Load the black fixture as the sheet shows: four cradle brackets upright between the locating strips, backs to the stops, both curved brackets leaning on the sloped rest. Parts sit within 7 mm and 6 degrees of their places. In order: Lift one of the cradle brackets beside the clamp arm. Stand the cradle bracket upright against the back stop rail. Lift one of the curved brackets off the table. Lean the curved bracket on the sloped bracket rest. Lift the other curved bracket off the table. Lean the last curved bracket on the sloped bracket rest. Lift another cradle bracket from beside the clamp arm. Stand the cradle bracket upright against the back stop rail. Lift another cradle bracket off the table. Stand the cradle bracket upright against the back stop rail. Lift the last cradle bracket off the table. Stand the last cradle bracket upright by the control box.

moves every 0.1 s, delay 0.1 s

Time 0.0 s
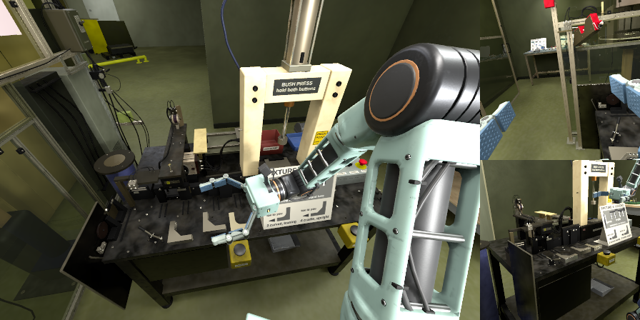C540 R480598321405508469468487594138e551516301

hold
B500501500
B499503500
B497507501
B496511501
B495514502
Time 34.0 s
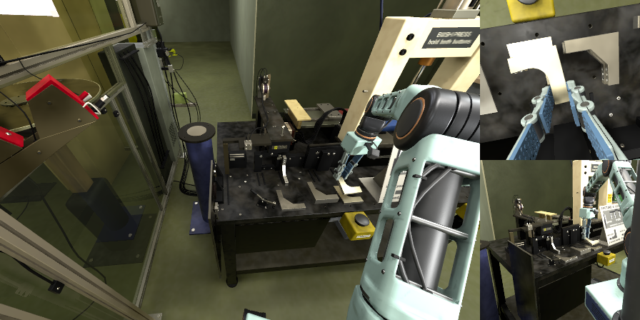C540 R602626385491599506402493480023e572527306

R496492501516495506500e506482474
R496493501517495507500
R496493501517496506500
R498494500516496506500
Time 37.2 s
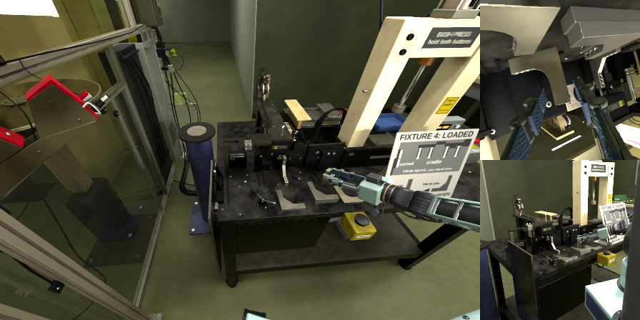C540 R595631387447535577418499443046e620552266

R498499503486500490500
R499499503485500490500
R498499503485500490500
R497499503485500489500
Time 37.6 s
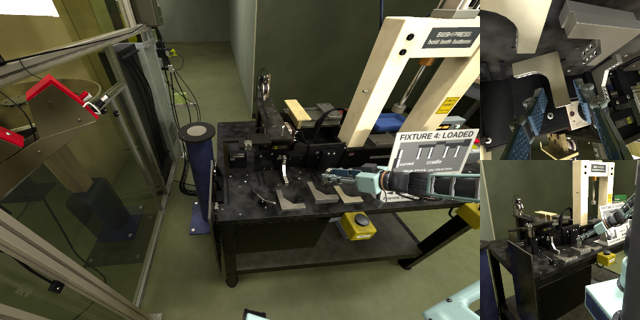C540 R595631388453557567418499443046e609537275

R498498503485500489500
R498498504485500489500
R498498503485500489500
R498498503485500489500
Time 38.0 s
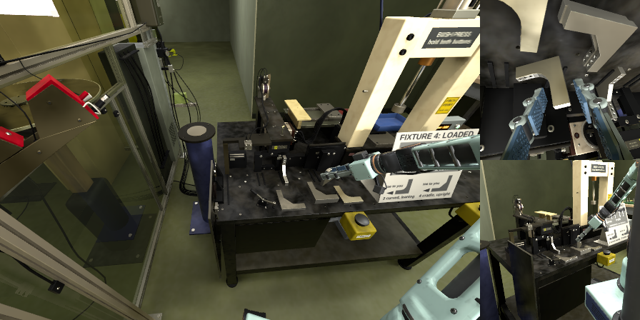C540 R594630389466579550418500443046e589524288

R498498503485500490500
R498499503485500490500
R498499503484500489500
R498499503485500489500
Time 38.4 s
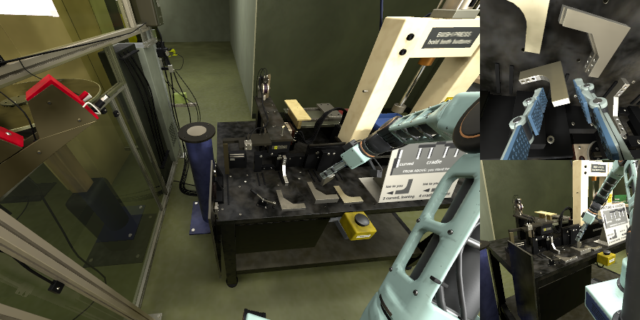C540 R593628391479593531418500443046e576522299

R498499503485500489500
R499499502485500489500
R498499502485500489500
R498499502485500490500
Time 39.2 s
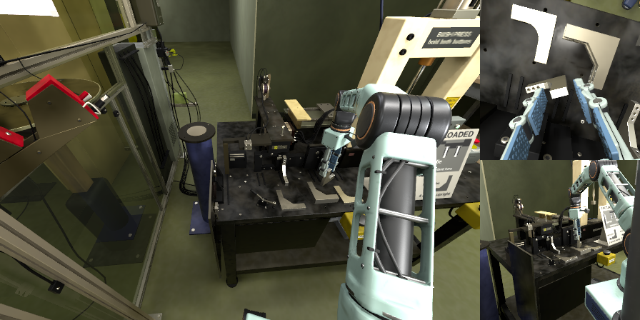C540 R592627393507599491417501444046e561533317

R499500501493500495500
R500500500
hold
hold
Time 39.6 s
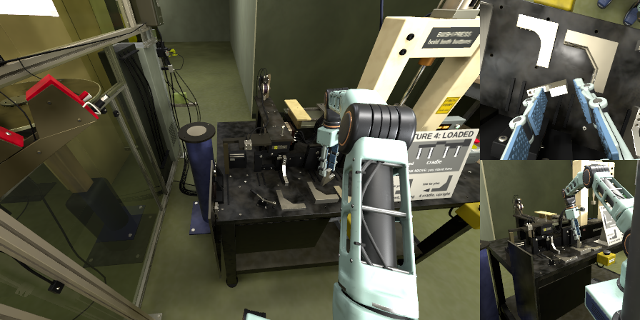C540 R592626393514597482417501444046e558540323

hold
hold
R500500500500500500460
R500500500500500500460
R500500500500500500460
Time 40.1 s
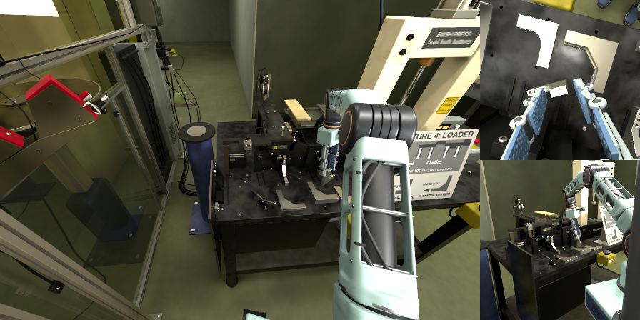C540 R592626393514597482417501444042e558540323

R500500500500500500464
hold
hold
hold
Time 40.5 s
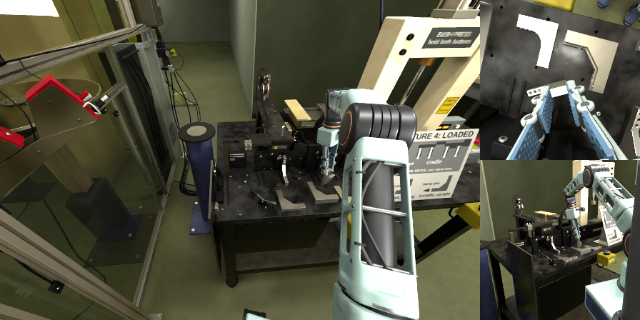C540 R592626393514597482417501444024e558540323

hold
R498493500501503500500
R493481498502510500500
R483473495502515499500
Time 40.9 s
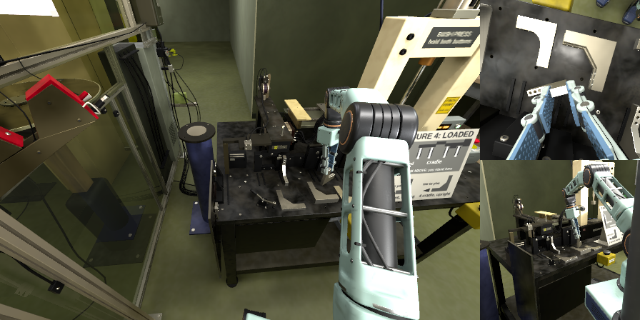C540 R591624393513598483415502447023e558539322

R470475491502518498500
R460481488502519498500
R456484486503519499500
R455486486503519499500
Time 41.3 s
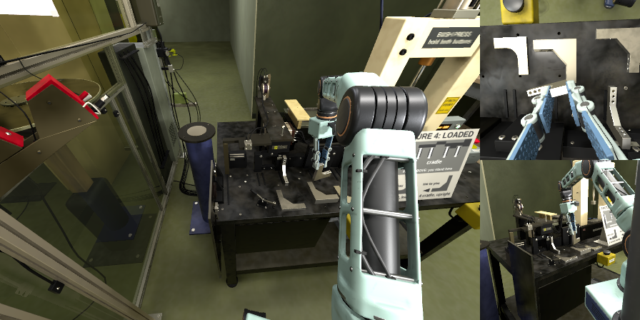C540 R577615389511598484404506472023e551531317

R455487485502519499500
R456487485502519499500
R458486485502519499500
R459487485502519499500
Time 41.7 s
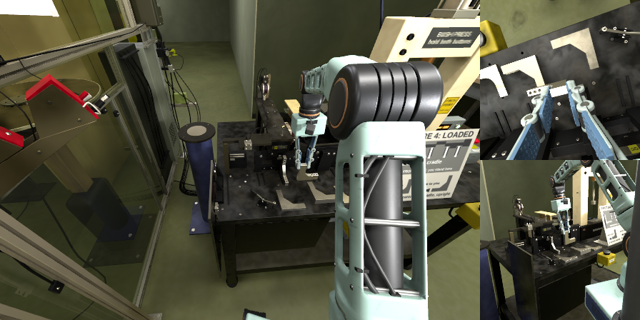C540 R558609382508599486400508501023e542521308

R459488485503519499500
R460488485503519499500
R460488484502519499500
R462489485502519500500
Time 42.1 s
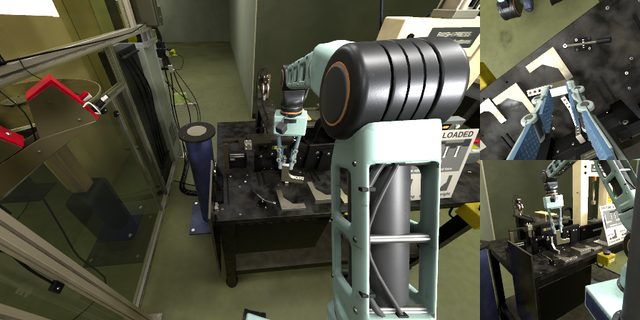C540 R540604376506599489405509529023e535514299

R462490486503519499500
R462491488503519499500
R461493490502519499500
R461497494502519499500
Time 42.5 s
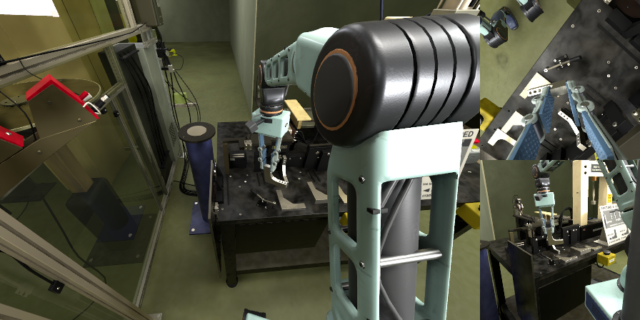C540 R523600370505600492417508556023e530510292

R461500499503519499500
R460505505503519499500
R460512513503519499500
R462519522503518499500
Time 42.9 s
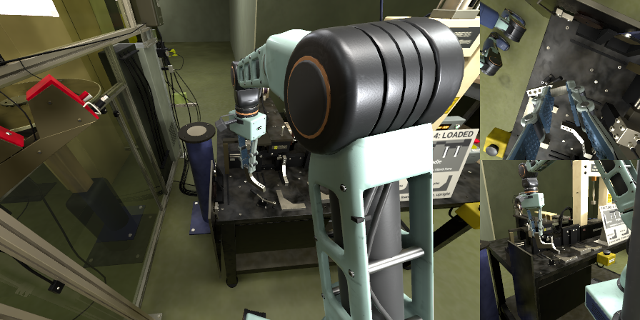C540 R506601371505600495437507577023e524511291

R465525530503516500500
R469527534503516500500e474529529
R471528535503517499500
R473524530504518499500
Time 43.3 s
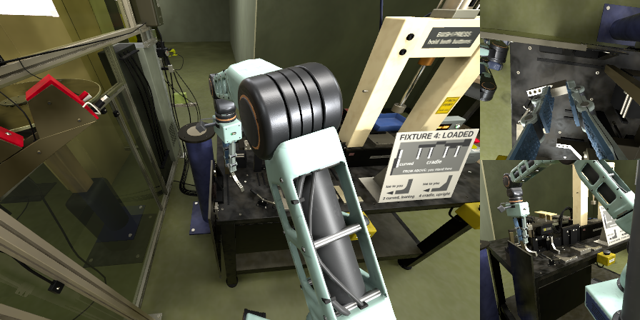C540 R491612384505600497458505591023e513521302

R479518522504519499500
R484511514504518499500
R488507509503516499500
R492503505502512500500
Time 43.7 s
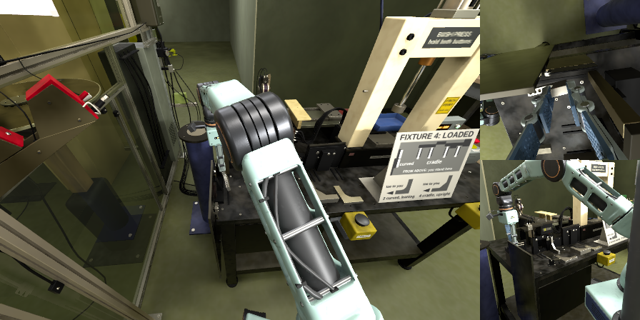C540 R482619392507600500484501599023e505532310

R497501502501506500500
hold
hold
hold
R499500504
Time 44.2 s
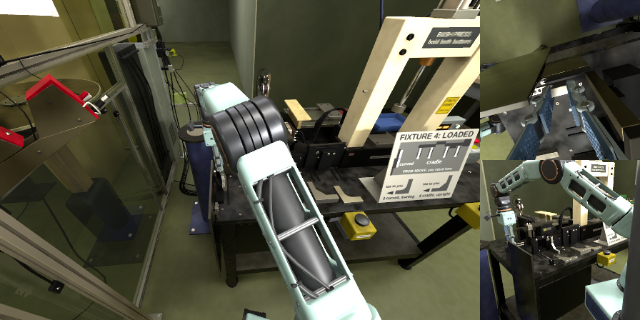C540 R481619393507600501493500600023e503534310

R497500507
R497501509
R497501510
R498501510
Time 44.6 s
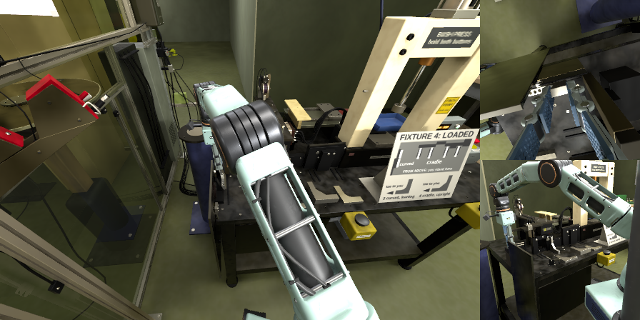C540 R480620396507600501493500600023e503537313

R499502509501500500500
R500502509
R500503509
R500505508
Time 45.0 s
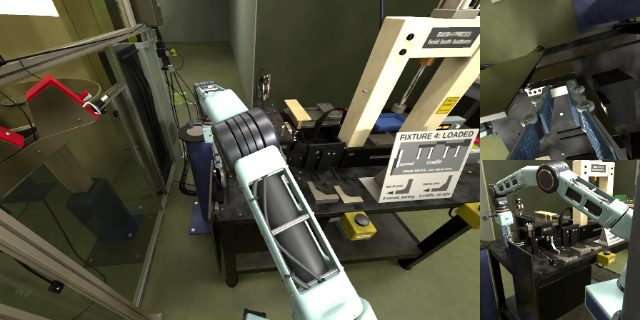C540 R480620400507600502493499600023e502542317

R500508506
R501508503
R501509501
R501507500
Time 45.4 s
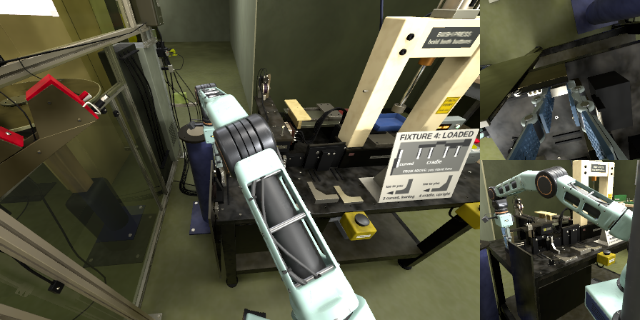C540 R480624402507600502493499600023e502545318

R500506500
hold
R500501499
hold
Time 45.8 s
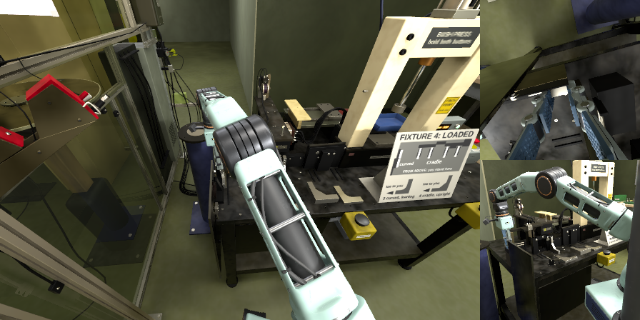C540 R480626403507600502492499600023e502545319

hold
R500500500500500500510
hold
hold
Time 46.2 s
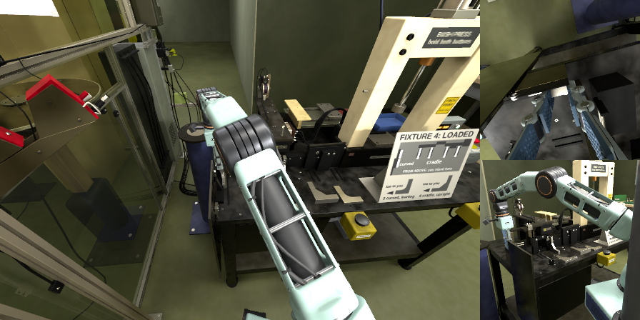C540 R480626402507600502492499600024e502545318

hold
R500499500
R499492500
R499484499
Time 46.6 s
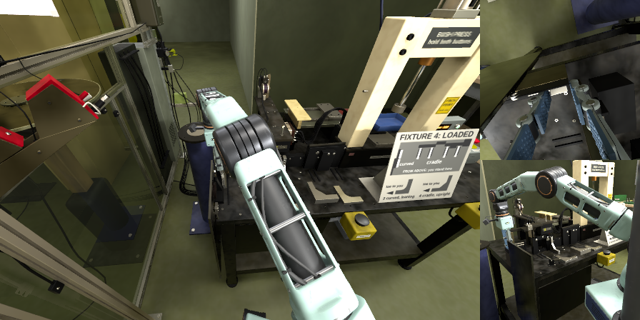C540 R480626402507600502492499600034e502545318

R499481496499499500500
R499484491499497500500
R501487483498493501500
R507487475497489502511
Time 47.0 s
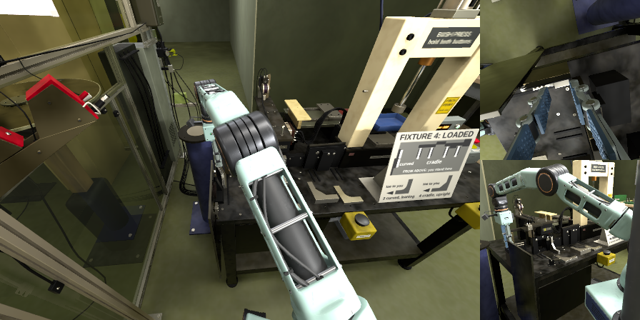C540 R479619400507600501491500600034e503542317

R519482472497486503500
R530475470496485503500
R537471471496485503500
R539472475496486503500
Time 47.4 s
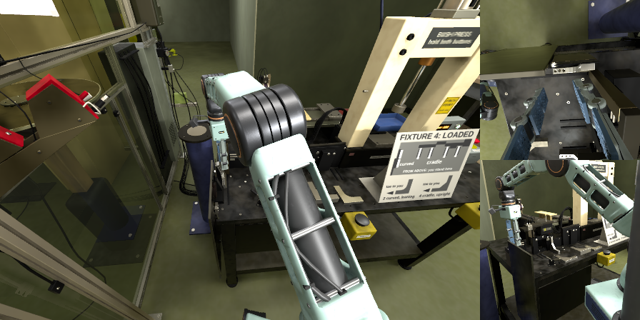C540 R487611389504600498471503596044e509527307

R541474477496487502500
R544477479496487502500
R547484482496485502500
R550493486495484503500
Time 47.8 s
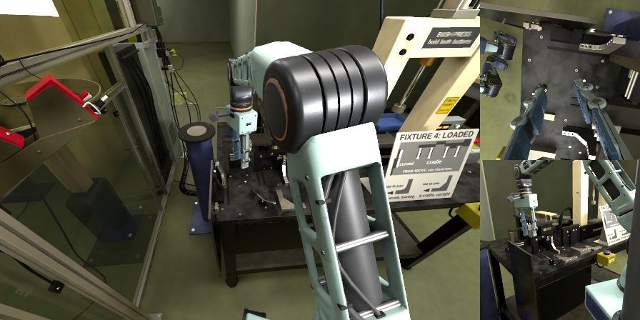C540 R507599377500600493449506586044e524514296

R551504490495484503500
R552513494495484502500
R549520499496484502500
R547526502496484502500
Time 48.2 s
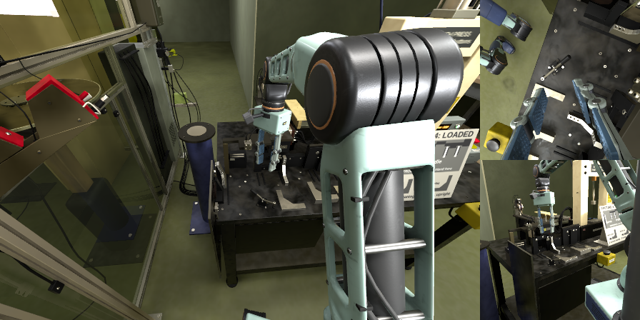C540 R527601373498599487432508573045e530513297

R547528504496485502500
R547526506497486502500
R548524507497486503500
R549521507497486502500
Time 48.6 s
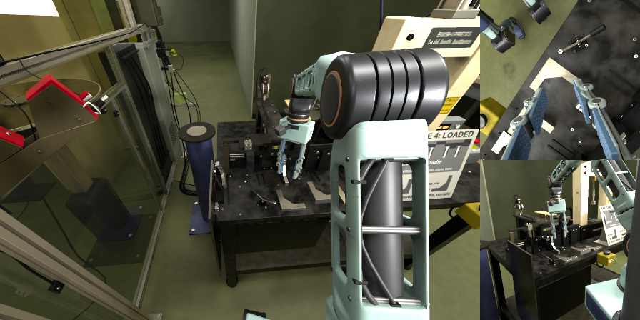C540 R548612375498598481417509555045e538518305

R550519509497487502500
R550515510498488502500
R552512511498488502500
R553510512498488502500
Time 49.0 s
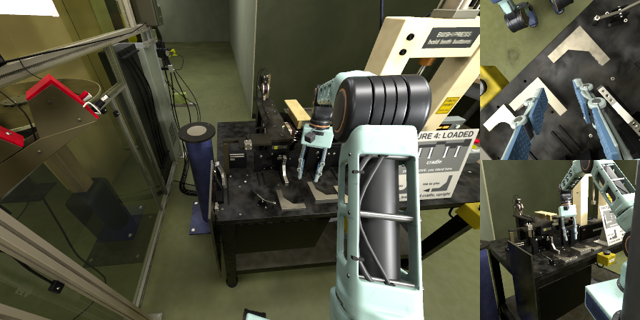C540 R569620378498597475407508537045e548527314

R553509512498487502500
R552510512497487502500
R549512511497486502500
R545516509497484502500
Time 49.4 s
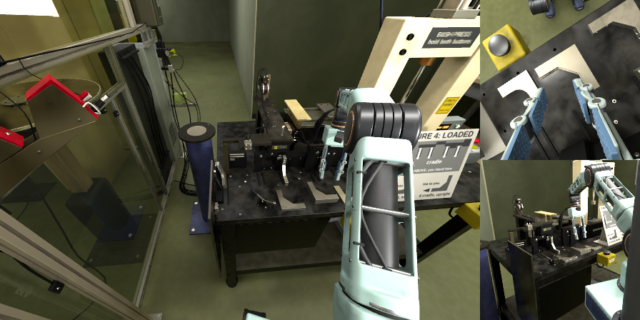C540 R595625384500595470401505515045e564547326

R528518505497484502500
R511520501497486502500
R501513500499491501500
hold
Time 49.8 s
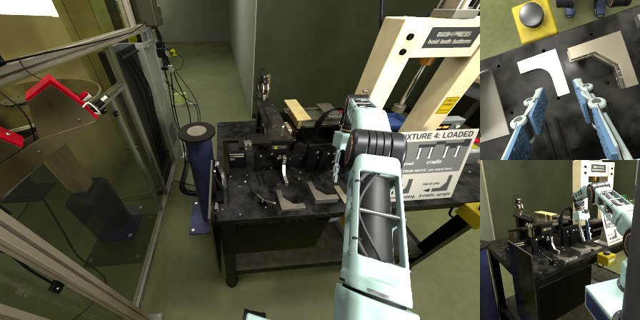C540 R605632385503594466400501495045e568557329

hold
hold
R499512499
R499523497500499500500
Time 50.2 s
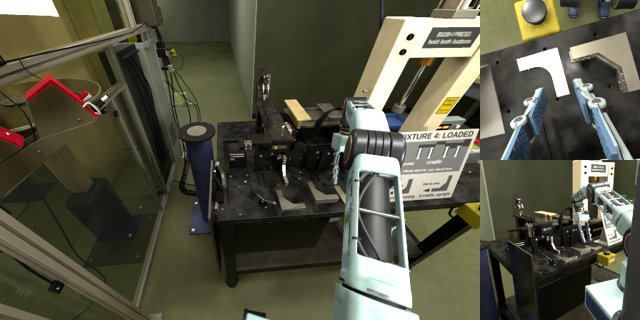C540 R605633385504594466400501492045e568556329

R500523496
R500516496
R500508498
hold
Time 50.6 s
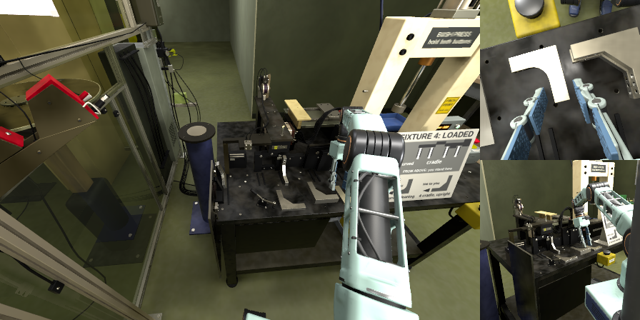C540 R605641384504594466400501491045e568556329

R500500500
R500500500500500500460
R500500500500500500460
R500500500500500500460
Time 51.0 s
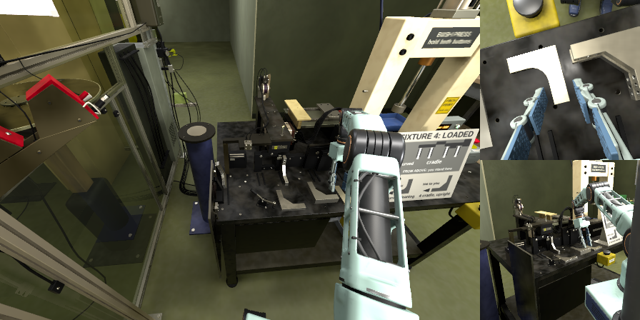C540 R605642384504594466400501491042e568556329

R500500500500500500462
hold
hold
hold
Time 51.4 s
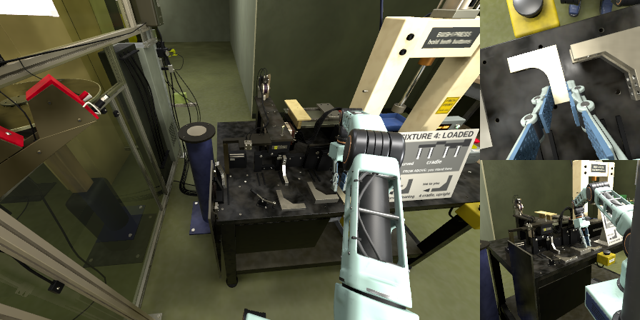C540 R605642384504594466400501491024e568556329

hold
R500492500503499501500
R500480500508498503500
R501473498513497504500
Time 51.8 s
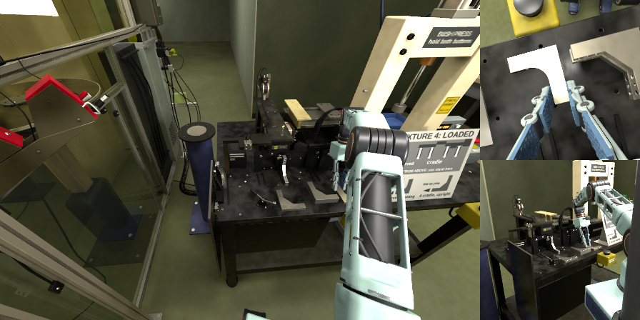C540 R605640384503595469400500490023e568554328

R503477496516496505500
R503484496516495506500
R504489495516495507500
R503492495516495507500
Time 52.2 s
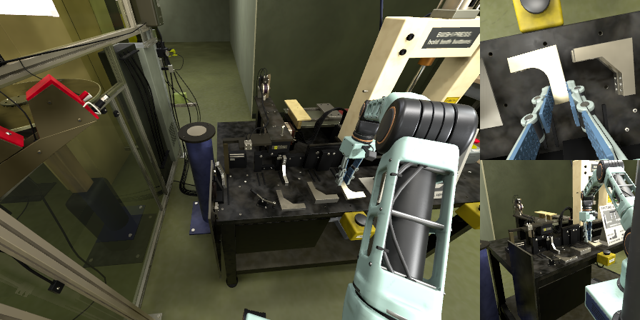C540 R606632382496600492402495483023e570535315

R503492495517496506500
R503491495517496506500e509479470
R503491495516495507500e511483472
R503491496516495507500
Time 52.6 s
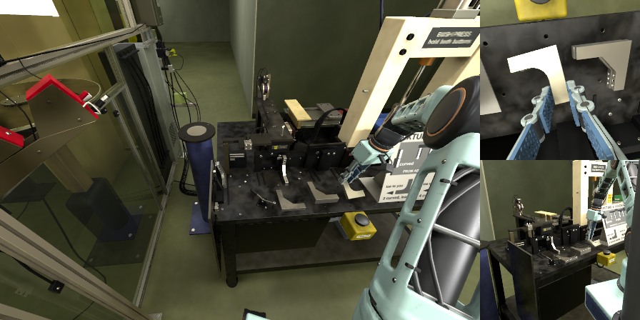C540 R607628380487598517404491475023e574524302

R503491497517495506500
R503491496517496506500
R503491496516496507500
R503492497516495507500
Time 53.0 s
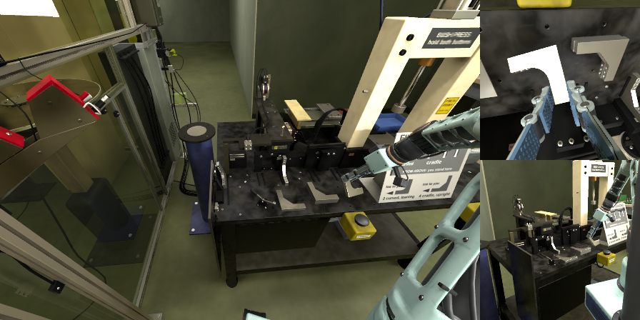C540 R608625378474587542407490464023e583519287

R502493497517495506500
R502494497517495506500
R503495497517495507500
R504497497517495507500
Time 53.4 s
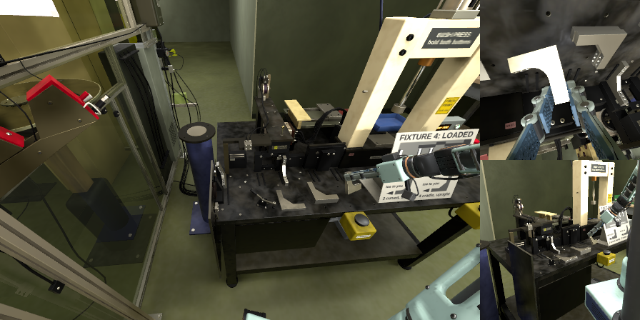C540 R609622377465574558411492456023e591520279

R504498497517495507500
R503500497517495506500
R504502498517496506500
R503504498517496506500
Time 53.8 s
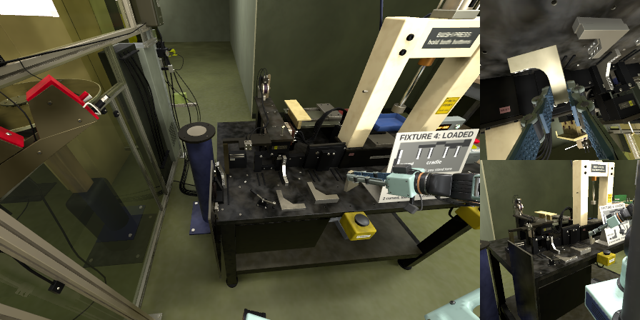C540 R611622376454553571415495448023e604529270

R502509499515496506500
R501509499511497505500
R500505500
R499501500501500500500
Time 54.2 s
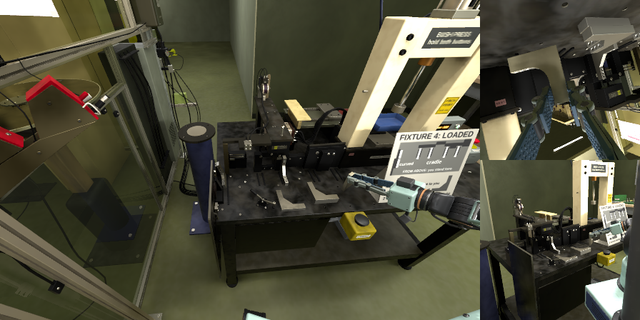C540 R611626375446535577418499443023e616543265

R499500500
hold
R500503499
R500510499501499500500
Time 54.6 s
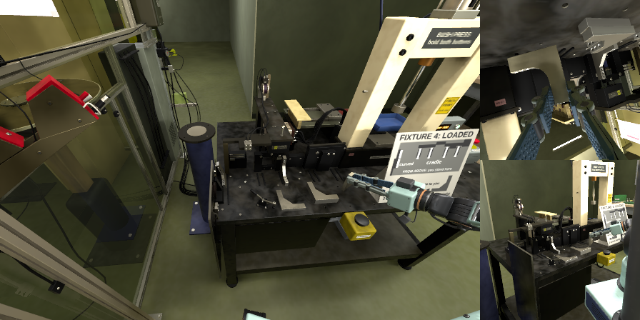C540 R611626376447535577418499443023e616543265

R501514499
R501512500501500501500
R500507500500500501523
R500503500500500500500
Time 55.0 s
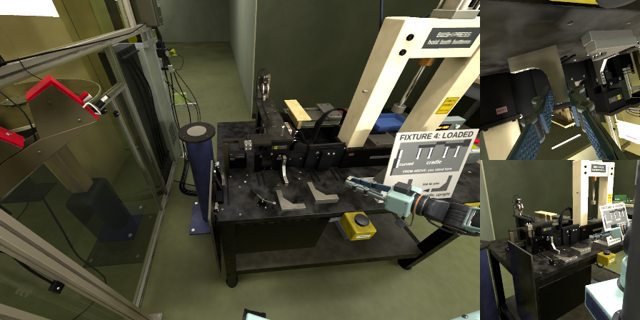C540 R611631375446534577418499442023e619547265

hold
hold
hold
hold
R499500500497500498500
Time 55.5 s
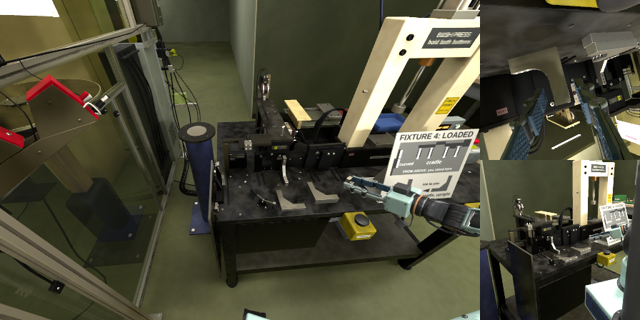C540 R611631375446534577418500442046e619548265

R499500501492500494500
R498499502487500491500
R498499503485500490500
R498499504485500489500
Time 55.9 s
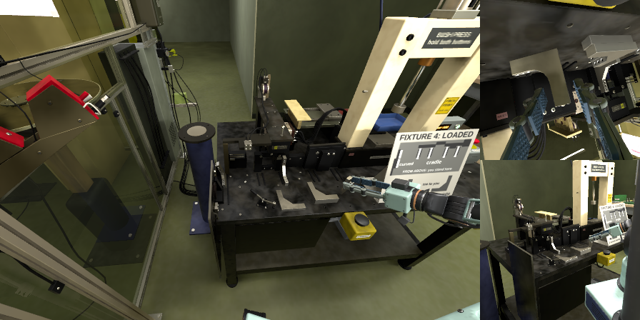C540 R611631376450549571418499443046e611537271

R498499504485500489500
R498499503485500489500
R498499503485500489500
R498499503485500489500
